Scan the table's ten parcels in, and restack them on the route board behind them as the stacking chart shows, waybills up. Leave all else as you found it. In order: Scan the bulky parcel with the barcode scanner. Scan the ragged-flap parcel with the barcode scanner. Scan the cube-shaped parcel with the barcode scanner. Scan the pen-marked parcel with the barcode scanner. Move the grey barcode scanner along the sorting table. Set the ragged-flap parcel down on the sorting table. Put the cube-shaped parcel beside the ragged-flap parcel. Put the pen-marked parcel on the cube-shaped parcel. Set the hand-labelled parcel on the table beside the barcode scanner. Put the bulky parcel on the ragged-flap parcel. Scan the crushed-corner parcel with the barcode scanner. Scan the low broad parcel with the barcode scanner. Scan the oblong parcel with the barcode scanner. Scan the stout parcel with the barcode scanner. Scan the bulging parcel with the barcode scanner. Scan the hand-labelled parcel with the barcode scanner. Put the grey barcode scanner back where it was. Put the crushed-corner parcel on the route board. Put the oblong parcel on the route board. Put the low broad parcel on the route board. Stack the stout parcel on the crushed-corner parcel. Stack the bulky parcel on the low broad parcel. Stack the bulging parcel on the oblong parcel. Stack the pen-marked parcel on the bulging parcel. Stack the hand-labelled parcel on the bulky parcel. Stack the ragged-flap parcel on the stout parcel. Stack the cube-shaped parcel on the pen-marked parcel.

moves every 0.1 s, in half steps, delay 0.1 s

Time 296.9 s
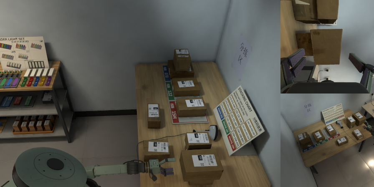C544 R548823436600500506500400500120e400849436

hold
R522498501e530520498
R546498502e559536496
R555500501e569540494
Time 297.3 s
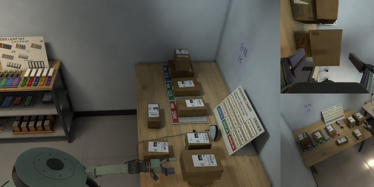C544 R551822436600500506500400500120e403851436

R553500501500498500500e566538491
R545500503e554526494
R536502502
R529500503
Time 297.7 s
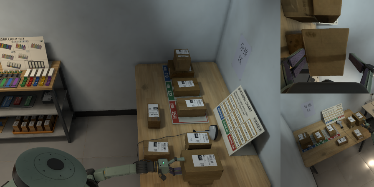C544 R562822437600500506500400500120e416857435

R528500503e533512497
R518500501e523512492
Re508506494
hold
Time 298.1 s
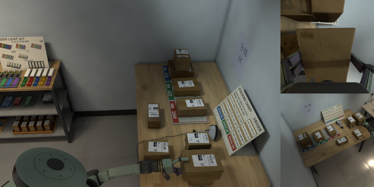C544 R567823437600500507500400500120e423859435

R500500500500500500483
R500500500
hold
hold
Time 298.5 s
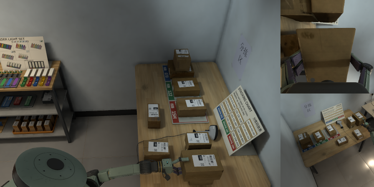C544 R566823437600500507500400501111e423859435

hold
hold
R500498500502500499492
hold
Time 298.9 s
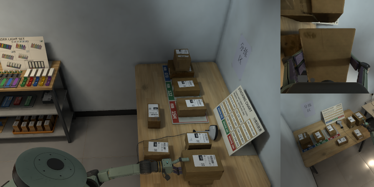C544 R566823437600500507500400500108e423859435

hold
R500498500500500500504
hold
hold
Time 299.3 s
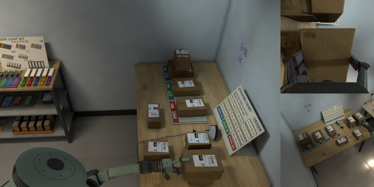C544 R566823437600501507501400500108e423859435

hold
R499488498
R497478499
R496464500
R494456501
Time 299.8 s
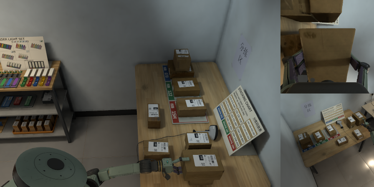C544 R566821437600502507502400500108e423858436

R494438501501500493500
R495422498
R497406499
R498400501499500494500
